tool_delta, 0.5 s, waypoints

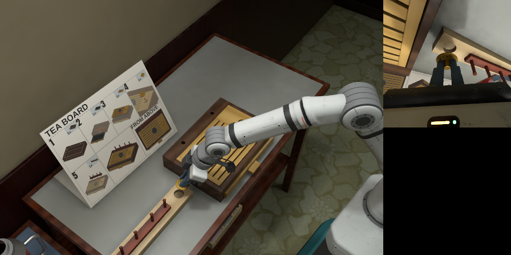R -36 1131 741, -44 90 2, -4 0 -100, 12. Base. Camera 1224, -1 76 65, 100 1 0

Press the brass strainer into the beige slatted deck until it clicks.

R580346407515500530488
